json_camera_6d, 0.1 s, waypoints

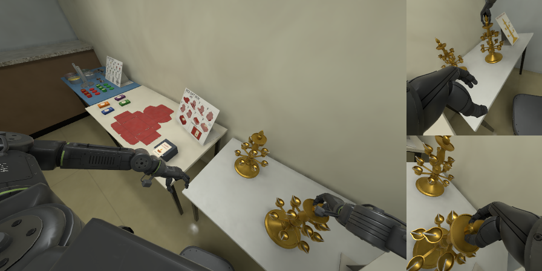R 419 269 495, -1 71 70, 52 -60 61, 21, tips 13 22 105, 20 56 106, 5 57 105, -8 35 48, -18 35 43. L -102 219 567, 13 88 45, -93 26 -26, 50, tips 13 -8 105, 20 -70 105, 5 -71 105, -8 -34 55, -18 -33 50. Base. Camera 1583, 0 -70 -72
{"right": {"position": [0.419, 0.269, 0.495], "rotation": [-0.855, -0.370, 0.363, 0.518, -0.597, 0.612], "gripper": 0.021, "thumb": [0.013, 0.022, 0.105], "index": [0.020, 0.056, 0.106], "middle": [0.005, 0.057, 0.105], "ring": [-0.008, 0.035, 0.048], "little": [-0.018, 0.035, 0.043]}, "left": {"position": [-0.102, 0.219, 0.567], "rotation": [0.345, 0.387, -0.855, -0.930, 0.264, -0.255], "gripper": 0.050, "thumb": [0.013, -0.008, 0.105], "index": [0.020, -0.070, 0.105], "middle": [0.005, -0.071, 0.105], "ring": [-0.008, -0.034, 0.055], "little": [-0.018, -0.033, 0.050]}, "base": [0.000, 0.000, 0.000]}

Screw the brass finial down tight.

{"right": {"position": [0.421, 0.268, 0.494], "rotation": [-0.549, -0.597, 0.585, 0.836, -0.394, 0.382], "gripper": 0.007, "thumb": [0.014, 0.037, 0.101], "index": [0.018, 0.047, 0.103], "middle": [0.005, 0.049, 0.102], "ring": [-0.008, 0.035, 0.048], "little": [-0.018, 0.034, 0.043]}, "left": {"position": [-0.101, 0.219, 0.567], "rotation": [0.330, 0.388, -0.860, -0.936, 0.255, -0.244], "gripper": 0.051, "thumb": [0.013, -0.008, 0.105], "index": [0.020, -0.070, 0.105], "middle": [0.005, -0.070, 0.105], "ring": [-0.008, -0.034, 0.055], "little": [-0.017, -0.033, 0.050]}, "base": [0.000, 0.001, -0.001]}
